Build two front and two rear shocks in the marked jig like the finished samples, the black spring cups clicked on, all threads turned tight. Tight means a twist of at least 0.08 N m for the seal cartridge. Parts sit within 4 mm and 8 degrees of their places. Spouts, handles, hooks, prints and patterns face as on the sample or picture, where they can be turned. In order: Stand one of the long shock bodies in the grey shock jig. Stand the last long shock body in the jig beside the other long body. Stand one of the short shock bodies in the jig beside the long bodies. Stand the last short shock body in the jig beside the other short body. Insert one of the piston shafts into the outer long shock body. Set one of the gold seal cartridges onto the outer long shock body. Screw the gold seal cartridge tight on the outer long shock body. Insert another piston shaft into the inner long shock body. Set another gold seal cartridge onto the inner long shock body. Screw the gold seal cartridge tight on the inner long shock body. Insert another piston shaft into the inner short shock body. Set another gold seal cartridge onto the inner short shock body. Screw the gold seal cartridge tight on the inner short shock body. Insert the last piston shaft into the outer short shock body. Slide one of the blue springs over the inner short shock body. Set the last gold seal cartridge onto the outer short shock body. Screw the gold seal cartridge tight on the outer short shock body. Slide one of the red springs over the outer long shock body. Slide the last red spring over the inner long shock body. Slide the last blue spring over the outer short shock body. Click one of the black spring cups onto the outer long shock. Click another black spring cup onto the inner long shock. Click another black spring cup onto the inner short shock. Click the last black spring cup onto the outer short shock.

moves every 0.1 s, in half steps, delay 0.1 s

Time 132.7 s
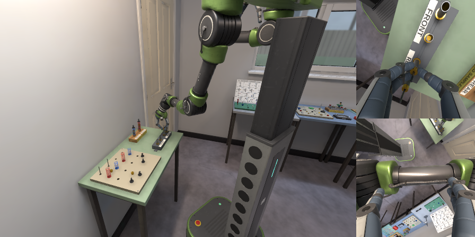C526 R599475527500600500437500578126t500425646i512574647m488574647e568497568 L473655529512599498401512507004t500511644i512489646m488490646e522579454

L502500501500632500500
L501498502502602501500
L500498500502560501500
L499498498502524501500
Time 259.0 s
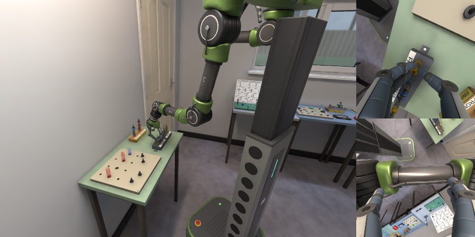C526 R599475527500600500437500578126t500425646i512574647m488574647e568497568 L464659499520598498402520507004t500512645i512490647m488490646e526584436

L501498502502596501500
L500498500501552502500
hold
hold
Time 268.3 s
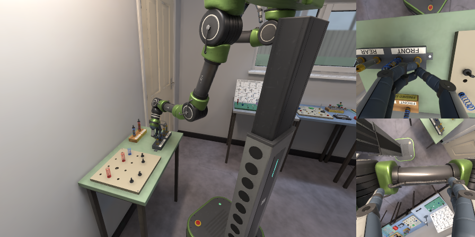C526 R600475527500600500437500578126t500425646i512574647m488574647e568498568 L464657499505599511456512411000t500508645i512494644m488498645e521582443

L506536498498580501500
L505536496498558501500
L505536495500532500500
hold
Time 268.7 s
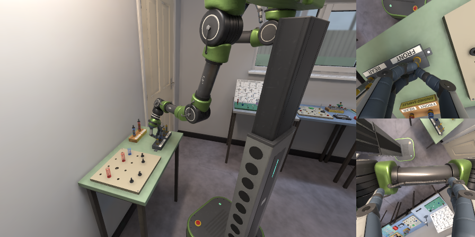C526 R600475527500600500437500578126t500425646i512574647m488574647e568498568 L464657500508599507423511437000t500506644i512494643m488498644e524583440

hold
hold
L505538495500504500500
L505538495499522498500
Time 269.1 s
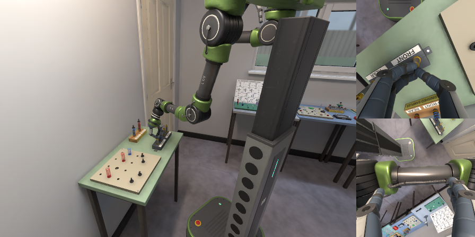C526 R600475527500600500437500578126t500425646i512574647m488574647e568498568 L464657500508599507420511441000t500506644i512494644m488498644e524583440

L507538494499540498500
L507536494499538498500
hold
hold
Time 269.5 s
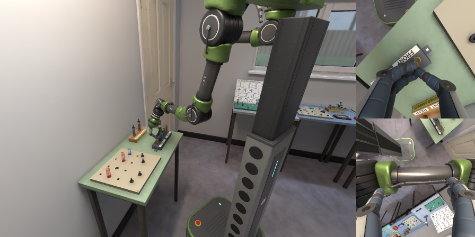C526 R600475527500600500437500578126t500425646i512574647m488574647e568498568 L464657500510599505411511455000t500507644i512495643m488498644e525584439

hold
hold
L504536493502514499500t500492498i500506501m500502500
L507534494502526499500t500494498i500505501m500501500
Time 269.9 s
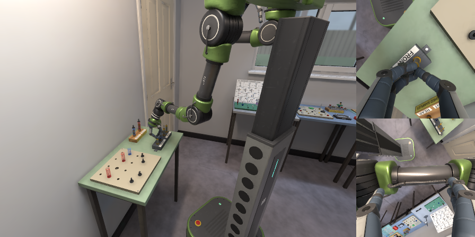C526 R600475527500600500437500578126t500425646i512574647m488574647e568498568 L464657500510599504410510458000t500507644i512495643m488498644e526584438

L505524495502526499500t500495499i500504502m500499500
L503512495t500496499i500503502m500499500
L501502498t500497499i500502502m500499500
L501496498t500498499i500501502m500499500
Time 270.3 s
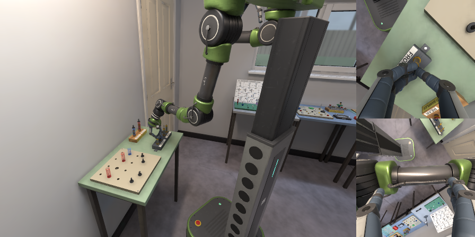C526 R599475527500600500437500578126t500425646i512574647m488574647e568498568 L464657500510599503405511470000t500507645i512495644m488497645e527584437

L501494498t500501500i500498502m500497501
L503492497500500500500t500505500i500493502m500492501
L503492497t500508500i500490501m500489501
Lt500508501m500491501
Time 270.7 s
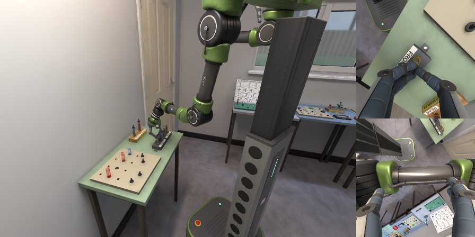C526 R598475527500600500437501578126t500425646i512574647m488574647e568497568 L464656500510599503405511470000t500510645i512492646m488492646e527584436

L501496498
hold
hold
hold
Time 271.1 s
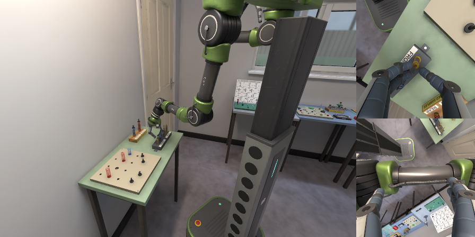C526 R599475527500600500437500578126t500425646i512574647m488574647e568497568 L464655500510599503405511470013t500516646i512485646m488486647e527584436

hold
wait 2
L504500499
hold
hold
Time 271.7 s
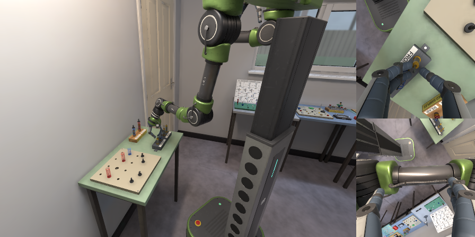C526 R599475527500600500437500578126t500425646i512574647m488574647e568497568 L464655500510599503405511470014t500516646i512485646m488485647e527584436

hold
L501498498
L501484498
L501466498
L497436497
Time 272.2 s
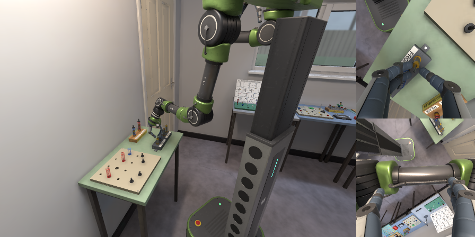C526 R599475527500600500437500578126t500425646i512574647m488574647e568497568 L464654500510599503405511470014t500516646i512485646m488485647e528584436

L488414489
L462420463500496500500
L432444436500494500500t500504500i500496500m500496500
L409476416500492500500t500505500i500494500m500494500
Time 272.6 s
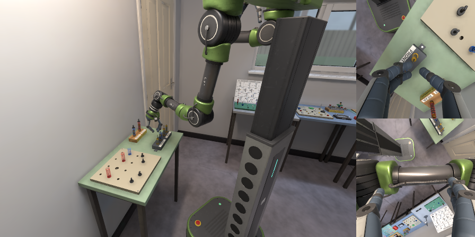C526 R599475527500600500437500578126t500425646i512574647m488574647e568497568 L462642498510599504405511470014t500516646i512485646m488485647e528585434

L402494409500494500500i500495500
L401510408500494500500
L401516408500494500500
L401522408500492500500
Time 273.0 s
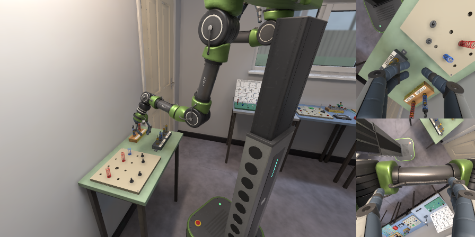C526 R599475527500600500437500578126t500425646i512574647m488574647e568497568 L446640483511599504407512466024t500521646i512480646m488480647e524584433

L402526409499492502500
L406532412499492502500
L412538417499492502500
L423542428
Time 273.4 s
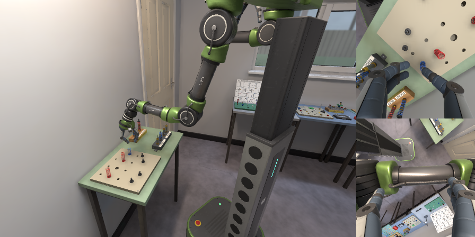C526 R599475527500600500437500578126t500425646i512574647m488574647e568497568 L426645466511599505409512461024t500521646i512480646m488479647e516583434

L440542442501496502500
L462536463
L479528479501498502500
L493516490498498501500
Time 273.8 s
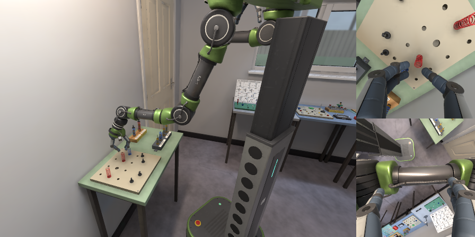C526 R598475527500600500437500578126t500425646i512574647m488574647e568497568 L416652457511599505410512459024t500521646i512480646m488479647e508580433

hold
hold
hold
hold
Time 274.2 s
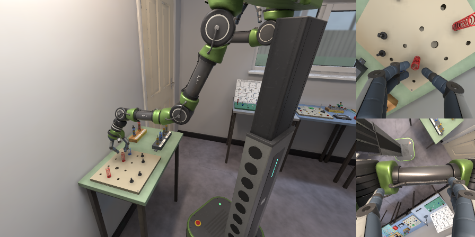C526 R599475527500600500437500578126t500425646i512574647m488574647e568497568 L415654456510599505410511458024t500521646i512480646m488479647e506580434

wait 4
L502500499
L502510501
L504522501501500502500
L504534501
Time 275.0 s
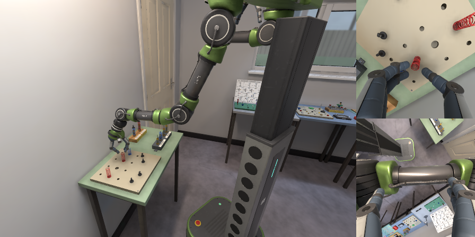C526 R599475527500600500437500578126t500425646i512574647m488574647e568497568 L415655456510599505410511458024t500521646i512480646m488479647e506580434

L504538499t500496500i500503500m500504500
L502528499t500494500i500504500m500505500
L502516499i500504500m500505500
Lt500494500i500505500m500505500
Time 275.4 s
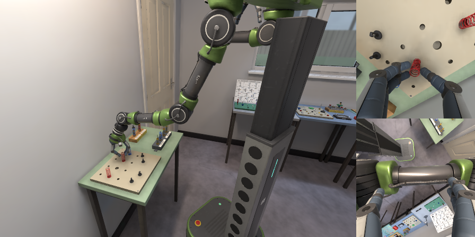C526 R598475527500600500437500578126t500425646i512574647m488574647e568497568 L416661456510599505410511458018t500517646i512482646m488483647e505579434

Lt500494500i500504500m500505500
Lt500499500i500505500m500501500
Lt500497498i500502499m500503499
Lt500493497i500504498m500505498
L502498499t500493497i500503498
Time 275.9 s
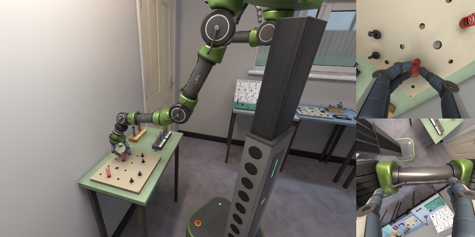C526 R599475527500600500437500578126t500425646i512574647m488574647e568497568 L416662456510599505410511458013t500515646i512485647m488485647e505579434

L502486499i500504499m500505498
L502472499i500504499
L502444499m500506498
L502418501
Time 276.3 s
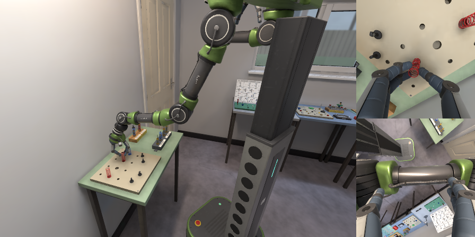C526 R598475527500600500437500578126t500425646i512574647m488574647e568497568 L416660456510599505410511458012t500514645i512485647m488485647e505579434

L518404520
L535406544t500494498i500505498
L555420570
L566438587
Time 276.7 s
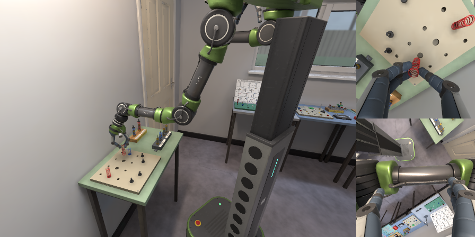C526 R598475527500600500437500578126t500425646i512574647m488574647e568497568 L418645459509599505410510458012t500514645i512485646m488485647e509581434

L573452598
L575462601
L577468603
L576470601
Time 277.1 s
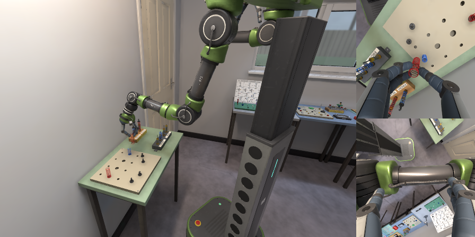C526 R599475527500600500437500578126t500425646i512574647m488574647e568497568 L429636476509599504410510458011t500514645i512485646m488485647e515582436

L577474603
L577476603
L578480605
L578482605
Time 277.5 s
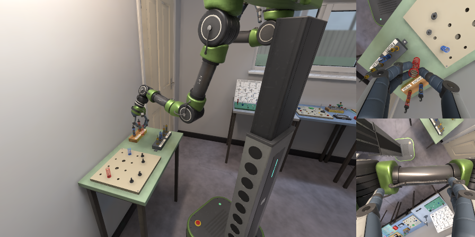C526 R599475527500600500437500578126t500425646i512574647m488574647e568497568 L442631494509599504410510458011t500514645i512485646m488485647e518582441

L579484602
L579484604
L577486603
L577488603
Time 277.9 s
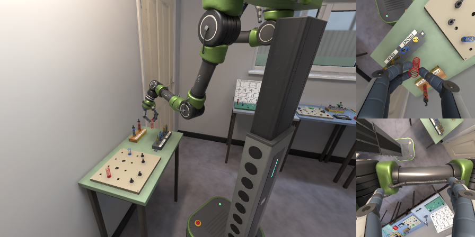C526 R599475527500600500437500578126t500425646i512574647m488574647e568497568 L454629510509599504410510458011t500514645i512485646m488485647e518580448

L576492601
L574494600
L566498587
L556500572
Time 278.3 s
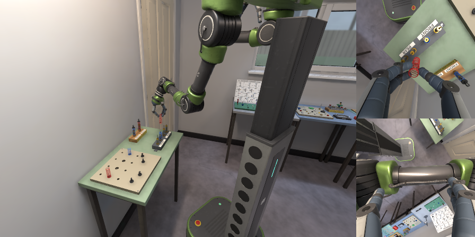C526 R599475527500600500437500578126t500425646i512574647m488574647e568497568 L467627528509599504410510458011t500514645i512485646m488485647e519577459

L539504549
L525506530
L513504515
Li500504499m500507497
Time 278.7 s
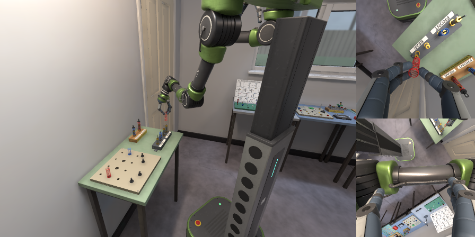C526 R599475528500600500437500578126t500425646i512574647m488574647e568497568 L476628541509599504410510458011t500514645i512485646m488485647e520574466

hold
hold
hold
hold
